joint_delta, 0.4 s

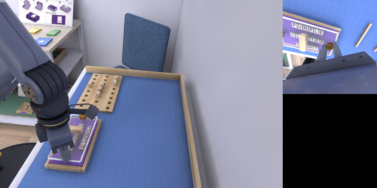R joints 25 49 88 0 43 123, 481 -192 63, 0 0 -100, 54 -84 0, 24. Torso joints 538. Base. Camera 689 -509 518, -4 80 -60, 100 8 5

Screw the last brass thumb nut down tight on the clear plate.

R500500499500501516477 B500500500
